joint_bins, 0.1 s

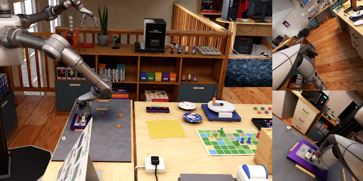R joints 68 79 -112 77 -54 82 15, 415 -502 60, -5 3 -100, -94 35 5, 3, tips 16 36 134, 17 62 135, 7 48 68, -11 46 60. L joints 74 65 -44 124 69 -97 70, 618 213 439, 0 0 -100, -100 0 0, 104, tips 9 10 133, 25 -112 135, 6 -113 135, -11 -113 131. Torso joints 769. Base. Camera 142 -1939 804, 35 86 -37, 93 -37 4

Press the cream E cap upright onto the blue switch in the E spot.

128 127 128 127 128 128 128 0 128 128 128 128 128 128 128 128 128 128 128 128 128 128 128 128 128 128 128 255 128 128 128 128 128 128 128 128 128 128 128 128 128 128 128 128
